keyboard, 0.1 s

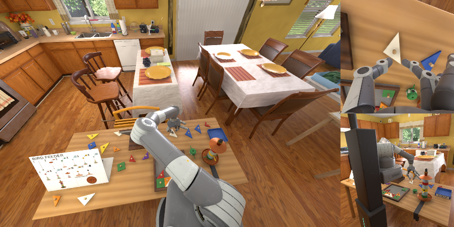R 38 918 595, 7 100 0, 94 -6 32, 23, tips 0 -24 176, 30 125 157, 0 22 178, -30 122 159. Base. Camera 993, 0 75 66, 100 0 0

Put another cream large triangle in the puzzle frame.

> a3 f4 w2
